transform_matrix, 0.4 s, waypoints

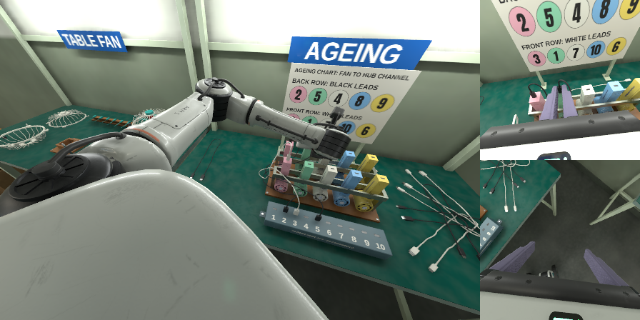R 385 -353 282, 24 -11 -97, -42 -91 0, 128. L 649 299 196, 68 48 -55, 58 -82 0, 11. Base. Head 52 42. Camera 121 66 561, 45 59 -67, 79 -61 0
right matrix: 0.876 -0.421 0.236 0.385 -0.407 -0.907 -0.109 -0.353 0.260 0.000 -0.966 0.282; gripper: 0.128
left matrix: 0.451 0.578 0.680 0.649 0.319 -0.816 0.482 0.299 0.834 -0.001 -0.552 0.196; gripper: 0.011
base: 0.000 0.000 0.000
head: 0.914 0.734

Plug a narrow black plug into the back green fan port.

right matrix: 0.879 -0.419 0.227 0.385 -0.408 -0.908 -0.096 -0.353 0.247 -0.009 -0.969 0.282
left matrix: 0.459 0.572 0.680 0.649 0.324 -0.820 0.472 0.299 0.828 0.003 -0.561 0.178; gripper: 0.000
